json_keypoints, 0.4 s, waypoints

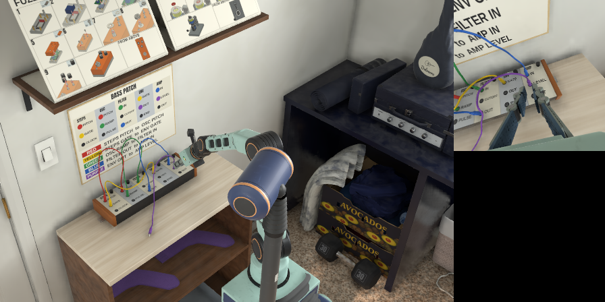R 599 -85 103, 66 -4 -75, -7 -100 -1, 17. Base. Camera -744 1004 1532, 55 -56 -62, -70 -71 1
{"arm": {"points": [519.7, -80.0, 192.3, 600.6, -66.4, 102.7, 598.0, -103.6, 102.5]}, "base": [0.0, 0.0, 0.000]}

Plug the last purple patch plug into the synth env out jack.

{"arm": {"points": [481.5, -81.1, 248.8, 558.8, -49.3, 160.3, 548.9, -86.2, 147.6]}, "base": [0.0, -0.2, 0.000]}
